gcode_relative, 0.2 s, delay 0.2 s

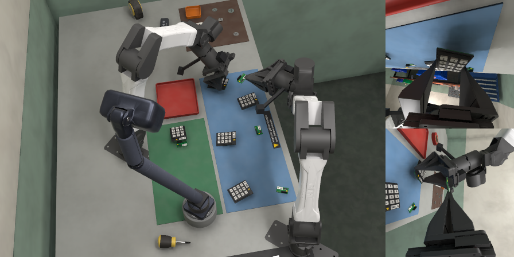R 412 71 149, 15 98 -15, -13 17 98, 1. L 432 188 36, 13 -59 -80, 97 24 -1, 50. Camera -444 -389 1316, 43 36 -83, 54 -84 -8

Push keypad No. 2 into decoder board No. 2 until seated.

T1 G91 G1 X-10.4 Y11.1 Z-19.9 A-0.9 B1.9 C1.8 S0.0
T2 G91 G1 X-20.9 Y-12.7 Z38.2 A-1.5 B-3.5 C-6.2 S39.8
